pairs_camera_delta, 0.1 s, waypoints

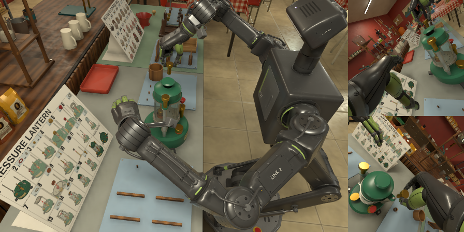R -17 -200 904, -7 69 72, -99 1 -10, 12, tips 16 28 124, 15 65 125, 7 45 63, -10 43 56, -22 41 51. L -135 22 766, -15 39 91, 26 90 -35, 96, tips 15 24 116, 21 -118 117, 4 -118 118, -12 -119 114, -28 -114 95. Base. Camera 808, 5 -71 -71

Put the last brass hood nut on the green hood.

R: position x=+1 y=+11 z=+5 rotation rx=-0.1 ry=+0.3 rz=+0.3 grip=-12 thumb thumb_x=+1 thumb_y=+14 thumb_z=-4 index index_x=+2 index_y=-13 index_z=-4 middle middle_x=+0 middle_y=+0 middle_z=+0 ring ring_x=+0 ring_y=+0 ring_z=+0 little little_x=+1 little_y=+0 little_z=+1 | L: position x=+0 y=-1 z=+1 rotation rx=-0.2 ry=-0.2 rz=-0.1 thumb thumb_x=+0 thumb_y=+0 thumb_z=+0 index index_x=+0 index_y=+0 index_z=-1 middle middle_x=+0 middle_y=+0 middle_z=+0 ring ring_x=+0 ring_y=+0 ring_z=+0 little little_x=+0 little_y=-1 little_z=-1 | base forward=+0 left=+0 turn_left=+0.0
